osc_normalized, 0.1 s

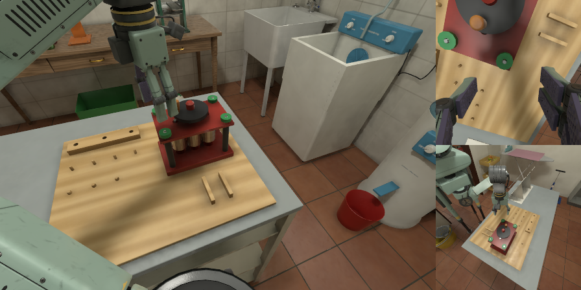R 624 53 250, 1 0 -100, -84 -54 -1, 72. Base. Head -10 45. Camera 236 -14 493, 70 -12 -70, -17 -99 0

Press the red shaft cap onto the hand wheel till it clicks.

[-0.058, 0.053, -0.002, 0.000, 0.000, 0.000, -0.33, 0.000, 0.000, 0.000, 0.000, 0.000]
